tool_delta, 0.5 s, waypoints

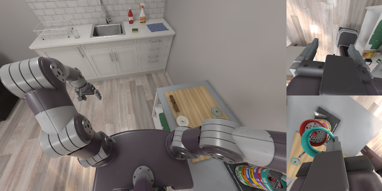R 572 570 -126, 16 98 -12, -62 0 -78, 4. L -358 570 357, 0 100 0, 100 0 6, 94. Base. Camera 802, 0 83 55, 100 0 0

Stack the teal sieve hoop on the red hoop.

R525474509500501500496 L500501500 B500500500
